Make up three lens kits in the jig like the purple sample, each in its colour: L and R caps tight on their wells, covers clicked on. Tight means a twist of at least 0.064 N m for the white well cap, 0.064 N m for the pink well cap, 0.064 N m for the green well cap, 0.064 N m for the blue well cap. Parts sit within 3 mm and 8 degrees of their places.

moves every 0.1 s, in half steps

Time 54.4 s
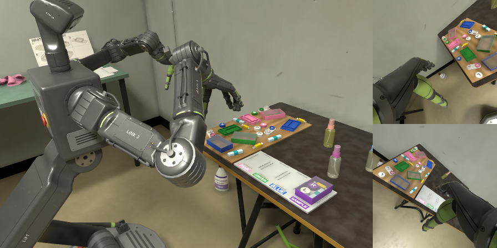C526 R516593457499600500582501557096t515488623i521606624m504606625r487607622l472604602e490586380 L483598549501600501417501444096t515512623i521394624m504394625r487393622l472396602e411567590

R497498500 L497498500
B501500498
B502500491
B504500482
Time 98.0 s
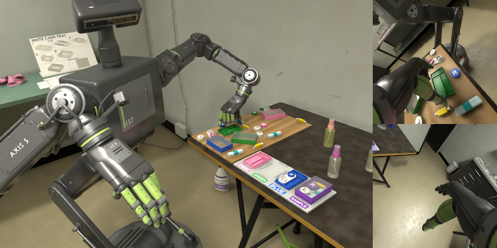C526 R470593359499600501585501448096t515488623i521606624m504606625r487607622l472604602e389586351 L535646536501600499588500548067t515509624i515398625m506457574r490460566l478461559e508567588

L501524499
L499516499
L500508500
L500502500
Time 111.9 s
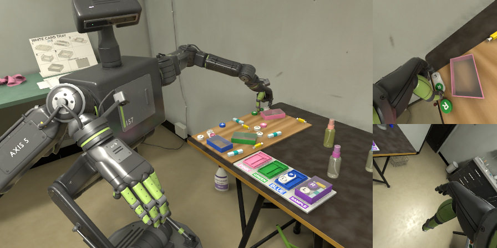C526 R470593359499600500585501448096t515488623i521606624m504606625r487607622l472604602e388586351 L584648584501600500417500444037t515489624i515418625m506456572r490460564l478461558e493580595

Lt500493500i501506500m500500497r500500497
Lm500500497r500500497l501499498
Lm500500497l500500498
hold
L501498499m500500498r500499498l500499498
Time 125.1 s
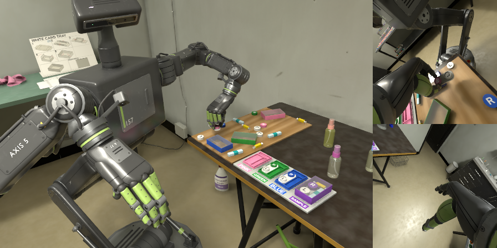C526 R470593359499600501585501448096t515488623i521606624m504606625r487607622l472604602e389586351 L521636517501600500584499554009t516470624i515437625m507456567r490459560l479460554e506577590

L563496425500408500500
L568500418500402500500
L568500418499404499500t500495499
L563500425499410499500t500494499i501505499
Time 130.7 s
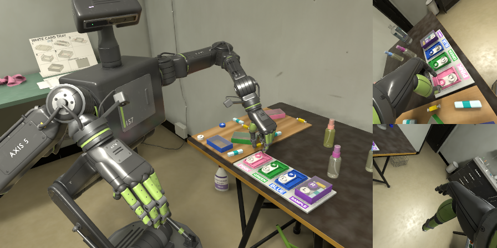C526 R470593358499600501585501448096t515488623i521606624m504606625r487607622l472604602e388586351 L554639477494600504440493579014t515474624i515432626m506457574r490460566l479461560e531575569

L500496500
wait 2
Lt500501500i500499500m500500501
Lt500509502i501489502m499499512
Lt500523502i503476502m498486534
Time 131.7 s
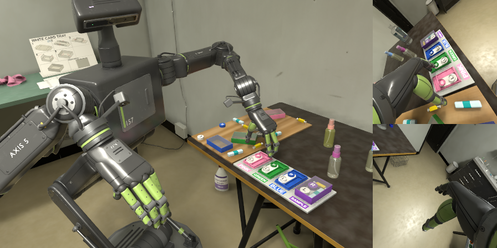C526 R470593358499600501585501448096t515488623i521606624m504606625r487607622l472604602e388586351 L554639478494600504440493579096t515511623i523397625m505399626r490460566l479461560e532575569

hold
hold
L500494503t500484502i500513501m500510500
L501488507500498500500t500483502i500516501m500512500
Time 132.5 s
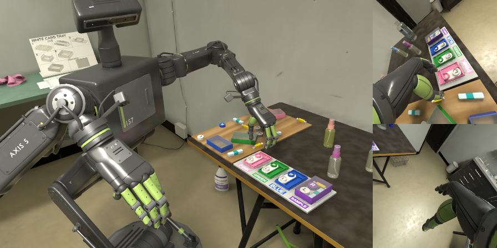C526 R470593358499600501585501448096t515488623i521606624m504606625r487607622l472604602e388586351 L556637485495600503436494576056t515488625i524419625m507415625r490460566l479461560e526575575

L512498557500492497500t500489500i500510500m500512500
L513498558499490496500i500505500m500511500
L513500558499490496500t500498500i500504500m500505500
L513500558500490497500t500498499i500503499m500502499
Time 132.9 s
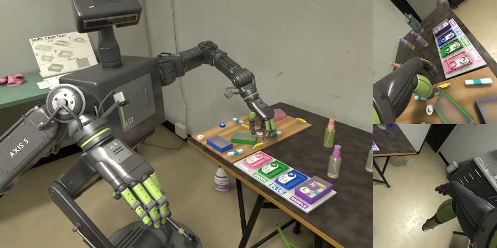C526 R470593358499600501585501448096t515488623i521606624m504606625r487607622l472604602e388586351 L559637496497600502431496572039t515480625i524426626m506426625r490460566l479461560e517576583

L513498555499490499500t501487497i499509498m500506498r500499498l500499498
L513498555499490499500t501495499i500503499m500503499r500500499l500500499
L512500557500490497500t501488498i500505500m500507499r500500498l501500498e451510524
L514500557499490496500t499507501i501495501m500498501r500500501l501500501e452516523
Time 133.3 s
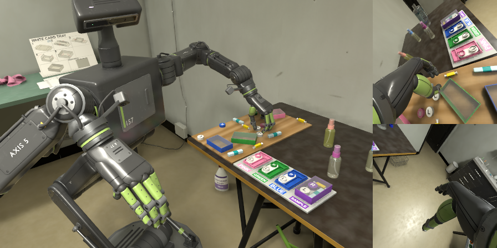C526 R470593358499600501585501448096t515488623i521606624m504606625r487607622l472604602e388586351 L562637510499600501425498566023t516470623i523432625m506432624r490460564l479461558e507577589

L513504555499492496500e455512520
L512508551499492499500
L510514541499492499500
L509516531
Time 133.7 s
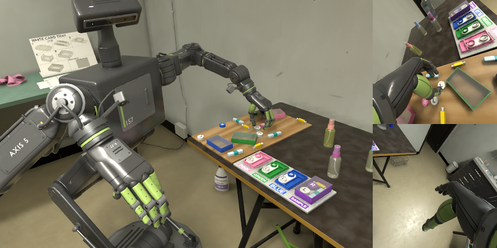C526 R470593359499600501585501448096t515488623i521606624m504606625r487607622l472604602e388586351 L564639520501600500421501562036t514479624i524427625m506428625r490460566l479461559e498578593

L504514518501498499500
L501510507
L500506503500498500500
hold
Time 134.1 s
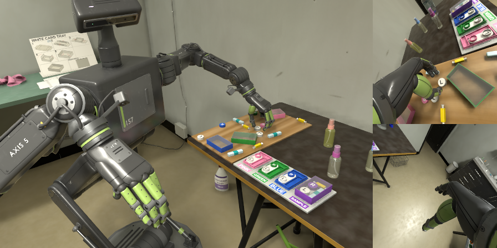C526 R470593359499600501585501448096t515488623i521606624m504606625r487607622l472604602e388586351 L564641522501600500421501561036t514479624i524427625m506428625r490460566l479461559e497578594

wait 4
L501498499
hold
L501498499
hold
hold
L500508497
L500520494
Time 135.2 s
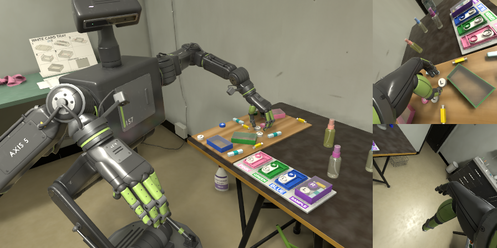C526 R470593359499600501585501448096t515488623i521606624m504606625r487607622l472604602e388586351 L565641522501600500421501561036t514479624i524427625m506428625r490460566l479461559e497578593

L501528496
L500530500
L500524500
L499518499
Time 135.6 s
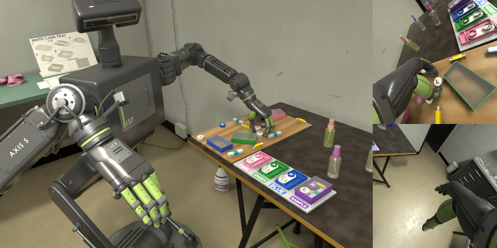C526 R470593359499600501585501448096t515488623i521606624m504606625r487607622l472604602e388586351 L565648521501600500421501561036t514479624i524427625m506428625r490460566l479461559e500578593

L499510499
L499510499m500497501
L500508500
Lm500496502
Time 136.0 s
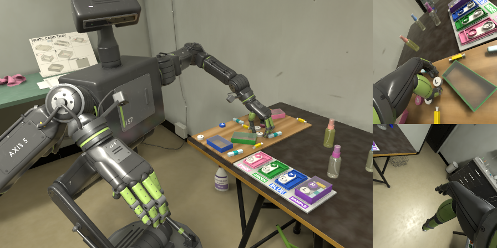C526 R469593359500600501585501448096t515488623i521606624m504606625r487607622l472604602e388586351 L565648521502600499421502561035t514479624i524427625m506430624r490460566l479461559e500578593

Lm500495502
Lm500494502
Lm500497501
L500504500t501496500i499501500m500500501
L500500500t501491499i499504500m500502500r500500497l500500497
Lt501488498i499505499m500504499
Lt501489498i500506499m500505499r500500497
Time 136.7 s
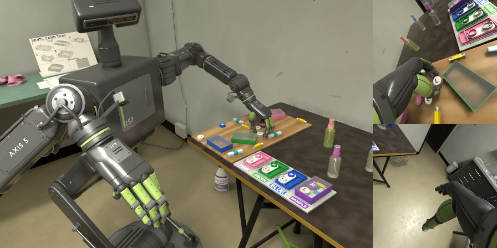C526 R470593359499600501585501448096t515488623i521606624m504606625r487607622l472604602e388586351 L565648521502600500421502561025t515471623i523431625m506432624r490460564l479461557e500578593

Lt501492498i500505499m500506499r500500497l501499498
Lt500496500m500504500l501499498
Lt500499500i500502500m500503500r500500497l500500498
Lm500502500r500499498l500500498
hold
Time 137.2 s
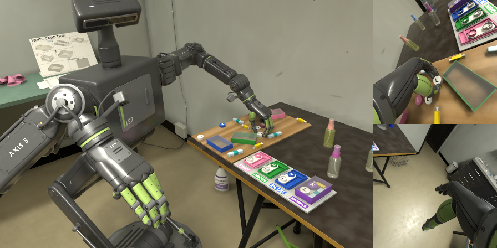C526 R470593358499600501585501448096t515488623i521606624m504606625r487607622l472604602e388586351 L565648521501600500421501561022t516470623i524432625m506434625r490459560l479460554e500578592

Lt500497499i500503500m500503499
L500500500l500500501
L500494500
L500484500t500495499
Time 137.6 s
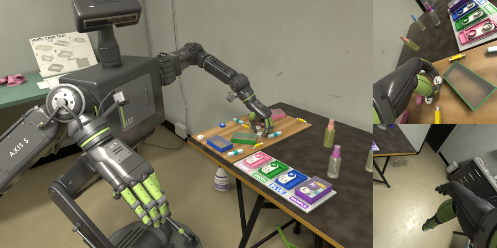C526 R470593359499600501585501448096t515488623i521606624m504606625r487607622l472604602e388586351 L565648521501600500421501561020t515470623i524434625m506435624r490459559l478460554e500578593

L500470500
L500458497t500497500i500502500m500502500
L500454492t500497500i500502500m500503500l501500500
L501456482t499502502i500503500m500502501r500501507l501501505
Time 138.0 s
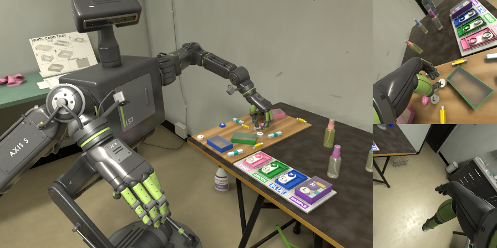C526 R470593359499600501585501448096t515488623i521606624m504606625r487607622l472604602e388586351 L565640520501600500421501561014t516465623i524436625m506438624r490459559l478460554e498578593

L503464455500496500500t499501502i500503501m500503501
L502476424500492500500t500500502i500503501m500503501l500501504
L502488424500492500500t500497500i500504500m500504500
L501496456t500495500i500506500m500505500
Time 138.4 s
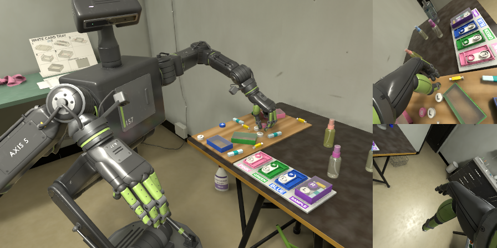C526 R470593358499600501585501448096t515488623i521606624m504606625r487607622l472604602e388586351 L565635506501600500418501557009t515465625i524441626m506442625r490460566l479461559e508576588

Lt500494500i500506500m500505500
Li500506500m500505500
L499498501t500501500i500501500m500497500
Lt500517500i500483500m500482500
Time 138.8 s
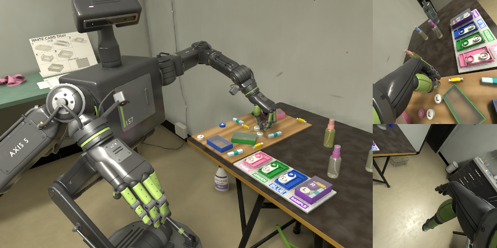C526 R470593359499600501585501448096t515488623i521606624m504606625r487607622l472604602e388586351 L565635506501600500418501557002t515462625i524446626m506444625r490460566l479461559e510576588

L501496499
hold
L500494500i500495499
hold
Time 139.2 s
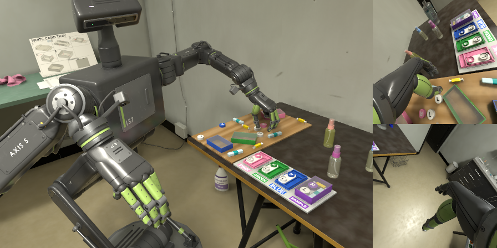C526 R470593358499600501585501448096t515488623i521606624m504606625r487607622l472604602e388586351 L565634506501600500418501557034t515477625i524429625m506428625r490460566l479461559e510576588

L500496500
Lt500501500
hold
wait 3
L499514530i500499500
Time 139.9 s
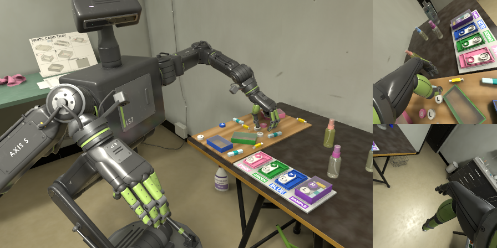C526 R470593358499600501585501448096t515488623i521606624m504606625r487607622l472604602e388586351 L565634507501600500418501557035t515478625i524429625m506428625r490460566l479461559e509576588

L497528559
L496532569
L497528559
L499516535
